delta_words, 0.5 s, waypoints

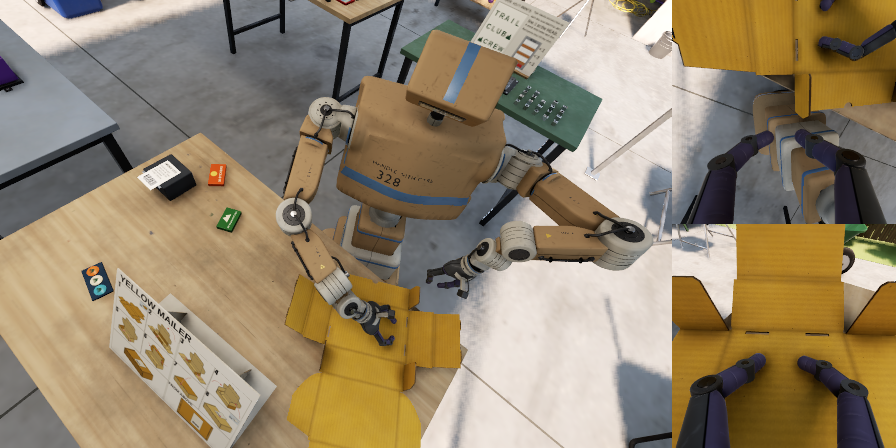R 314 937 219, 74 66 -14, -20 2 -98, 36, tips 0 -29 145, 0 23 144. L 440 851 347, -21 98 4, -96 -22 20, 24, tips 0 21 146, 0 -20 147. Base. Camera 952, 12 84 53, 99 -15 0

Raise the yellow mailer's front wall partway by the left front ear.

R left 4 down 14 tipnear 1 tipleft 2 open 7t500499501i500505502 L left 44 down 40 near 10 tipnear 1 tipright 6 close 1i500500500 B500501500
